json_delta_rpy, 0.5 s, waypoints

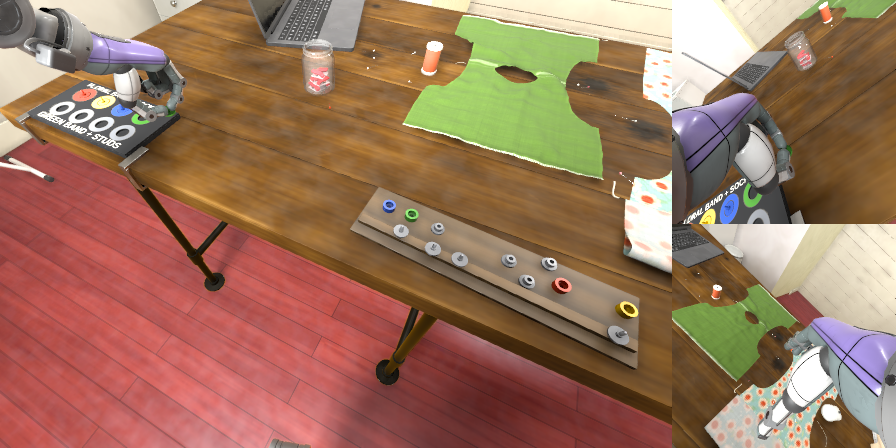R 500 -352 311, 0 0 -100, 100 0 0, 96, tips 15 -12 123, 21 106 124, 4 106 125, -13 107 122. L 553 364 51, 6 -3 -100, -94 33 -7, 0, tips 18 -37 106, 19 -54 108, 7 -43 70, -10 -41 62. Base. Head 11 55. Camera 182 14 355, 56 11 -82, 20 -98 0

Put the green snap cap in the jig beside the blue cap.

{"right": {"position": {"x": 0.1, "y": 0.1, "z": 0.0}}, "left": {"position": {"x": 29.2, "y": 84.6, "z": -27.9}, "rotation": {"roll": 0.0, "pitch": -0.3, "yaw": 6.4}, "thumb": {"thumb_x": -0.1, "thumb_y": -1.2, "thumb_z": -0.8}, "index": {"index_x": -0.2, "index_y": 0.2, "index_z": -0.8}, "middle": {"middle_x": -0.1, "middle_y": 0.0, "middle_z": 0.4}, "ring": {"ring_x": 0.0, "ring_y": 0.0, "ring_z": -0.1}}, "base": {"forward": 0.0, "left": -0.2, "turn_left": 0.0}}
